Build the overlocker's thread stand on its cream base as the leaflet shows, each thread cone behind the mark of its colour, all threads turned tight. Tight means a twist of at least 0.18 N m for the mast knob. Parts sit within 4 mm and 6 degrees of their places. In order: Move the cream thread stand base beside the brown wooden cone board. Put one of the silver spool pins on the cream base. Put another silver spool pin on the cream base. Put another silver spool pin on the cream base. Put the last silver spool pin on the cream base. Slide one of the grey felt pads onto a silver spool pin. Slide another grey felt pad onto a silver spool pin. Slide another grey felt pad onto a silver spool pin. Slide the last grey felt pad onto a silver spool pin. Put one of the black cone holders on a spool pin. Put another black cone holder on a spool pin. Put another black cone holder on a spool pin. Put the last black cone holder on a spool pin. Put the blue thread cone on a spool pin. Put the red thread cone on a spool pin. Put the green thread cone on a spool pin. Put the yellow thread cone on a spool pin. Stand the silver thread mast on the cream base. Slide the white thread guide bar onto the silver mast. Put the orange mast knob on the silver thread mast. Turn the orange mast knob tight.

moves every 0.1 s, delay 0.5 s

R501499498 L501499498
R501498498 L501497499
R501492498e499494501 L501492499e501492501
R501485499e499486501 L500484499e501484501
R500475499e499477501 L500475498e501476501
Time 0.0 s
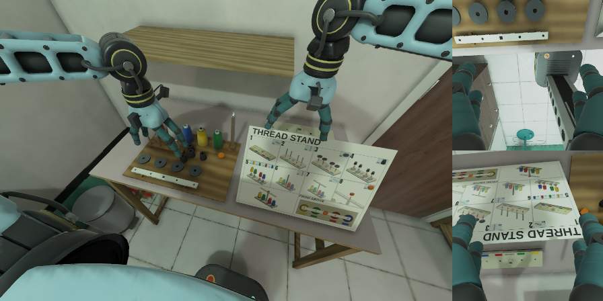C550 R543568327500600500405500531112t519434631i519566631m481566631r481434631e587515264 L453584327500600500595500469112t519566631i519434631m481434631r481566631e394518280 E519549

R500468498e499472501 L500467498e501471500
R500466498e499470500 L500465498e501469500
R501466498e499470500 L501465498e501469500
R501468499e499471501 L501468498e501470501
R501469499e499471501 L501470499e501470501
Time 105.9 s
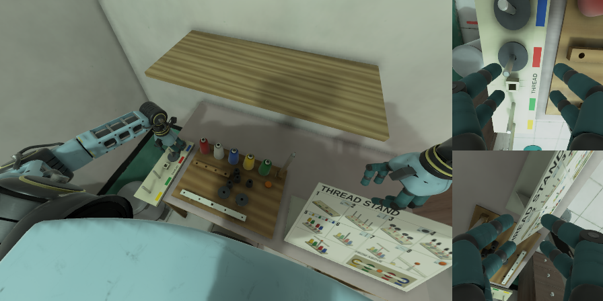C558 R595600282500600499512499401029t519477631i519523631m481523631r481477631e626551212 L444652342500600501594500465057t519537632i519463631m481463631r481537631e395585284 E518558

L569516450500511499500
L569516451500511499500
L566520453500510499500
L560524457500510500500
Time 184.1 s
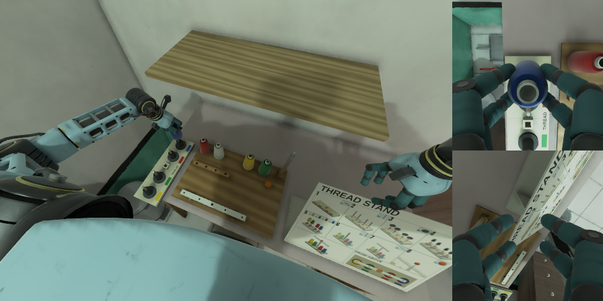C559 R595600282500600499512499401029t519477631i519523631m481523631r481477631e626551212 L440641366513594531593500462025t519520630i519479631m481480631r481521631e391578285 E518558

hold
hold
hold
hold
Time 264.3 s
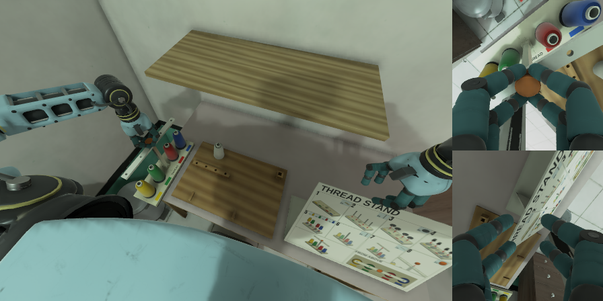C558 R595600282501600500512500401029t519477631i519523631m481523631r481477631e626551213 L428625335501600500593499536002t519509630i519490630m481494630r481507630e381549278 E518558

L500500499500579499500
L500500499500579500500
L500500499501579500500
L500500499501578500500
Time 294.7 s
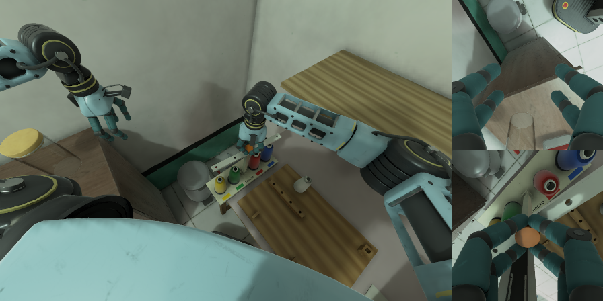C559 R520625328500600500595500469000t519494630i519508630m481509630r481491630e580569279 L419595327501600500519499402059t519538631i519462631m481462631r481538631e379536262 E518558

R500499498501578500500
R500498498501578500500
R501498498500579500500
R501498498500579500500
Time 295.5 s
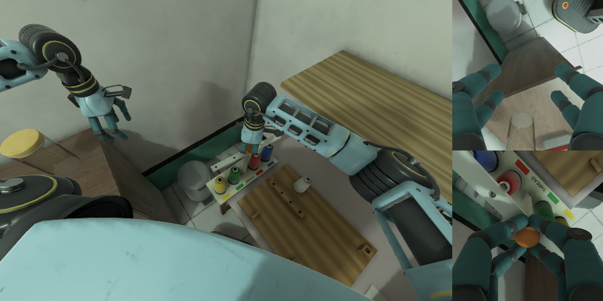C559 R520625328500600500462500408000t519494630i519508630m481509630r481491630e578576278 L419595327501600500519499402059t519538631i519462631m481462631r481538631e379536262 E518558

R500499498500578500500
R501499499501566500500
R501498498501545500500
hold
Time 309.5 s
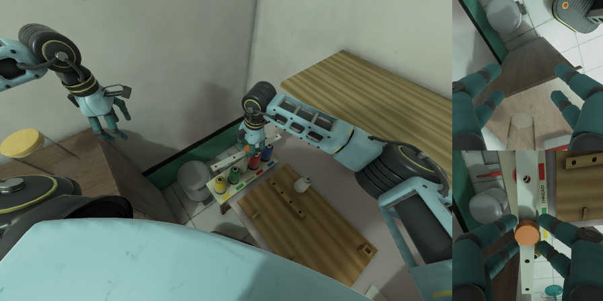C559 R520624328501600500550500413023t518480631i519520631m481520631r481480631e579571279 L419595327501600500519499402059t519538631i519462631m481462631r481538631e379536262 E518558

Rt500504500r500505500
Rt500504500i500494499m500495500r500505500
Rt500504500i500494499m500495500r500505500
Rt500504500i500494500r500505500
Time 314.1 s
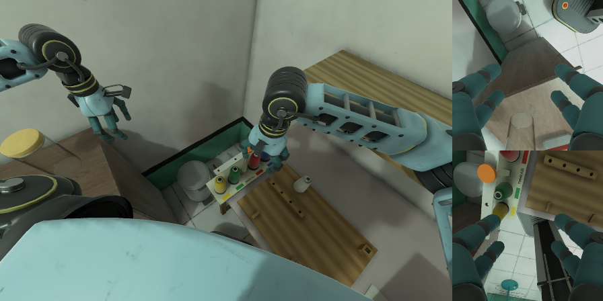C558 R525600303500600501581501441059t519462631i519538631m481538631r481462631e595557275 L419595328501600500519499402059t519538631i519462631m481462631r481538631e379536262 E518558

hold
hold
hold
hold
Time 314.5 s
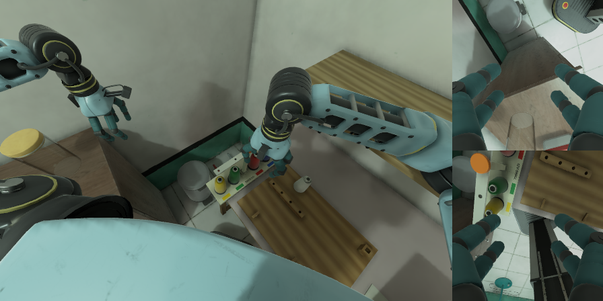C559 R525600301501600500582499443059t519462631i519538631m481538631r481462631e596557274 L419595327501600500519499402059t519538631i519462631m481462631r481538631e379536262 E518558

hold
hold
hold
hold
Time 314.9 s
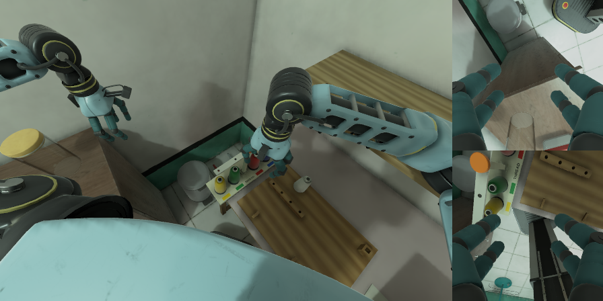C559 R525600301501600500582499443059t519462631i519538631m481538631r481462631e596557274 L419595327501600500519499402059t519538631i519462631m481462631r481538631e379536262 E518558

hold
hold
hold
hold
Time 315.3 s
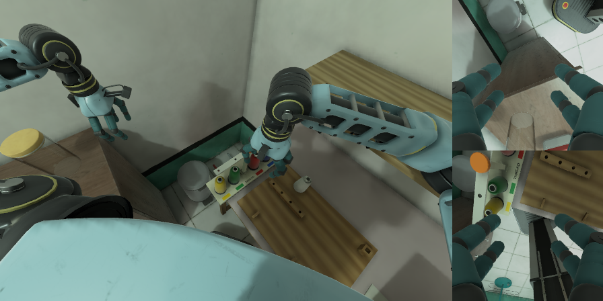C559 R525600301501600500582499443059t519462631i519538631m481538631r481462631e596557274 L419595327501600500519499402059t519538631i519462631m481462631r481538631e379536262 E518558

done
